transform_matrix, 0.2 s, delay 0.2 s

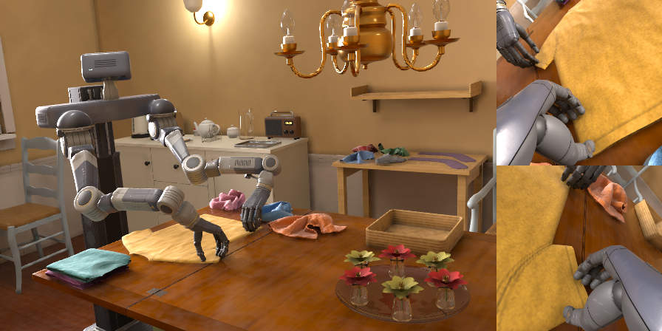R 631 -144 777, 9 0 -100, 29 96 2, 40, tips 15 19 124, 21 74 125, 4 75 125, -12 75 122, -27 77 109. L 578 152 777, 0 0 -100, 8 100 0, 39, tips 15 -20 124, 21 -74 125, 4 -74 126, -12 -75 122, -27 -77 109. Base. Camera 1687 -1253 1362, -61 77 -19, 79 61 -7
right matrix: -0.952 0.293 0.085 0.631 0.294 0.956 -0.004 -0.144 -0.083 0.021 -0.996 0.777; gripper: 0.040; thumb: 0.015 0.019 0.124; index: 0.021 0.074 0.125; middle: 0.004 0.075 0.125; ring: -0.012 0.075 0.122; little: -0.027 0.077 0.109
left matrix: -0.997 0.076 -0.003 0.578 0.076 0.997 0.004 0.152 0.003 0.004 -1.000 0.777; gripper: 0.039; thumb: 0.015 -0.020 0.124; index: 0.021 -0.074 0.125; middle: 0.004 -0.074 0.126; ring: -0.012 -0.075 0.122; little: -0.027 -0.077 0.109
base: 0.000 0.000 0.000

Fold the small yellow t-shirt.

right matrix: -0.952 0.293 0.085 0.632 0.294 0.956 -0.004 -0.144 -0.083 0.021 -0.996 0.773; middle: 0.004 0.074 0.125; ring: -0.012 0.076 0.122
left matrix: -0.997 0.076 -0.003 0.577 0.076 0.997 0.003 0.152 0.003 0.003 -1.000 0.773; gripper: 0.040; thumb: 0.015 -0.019 0.124; middle: 0.004 -0.075 0.125; ring: -0.012 -0.076 0.122
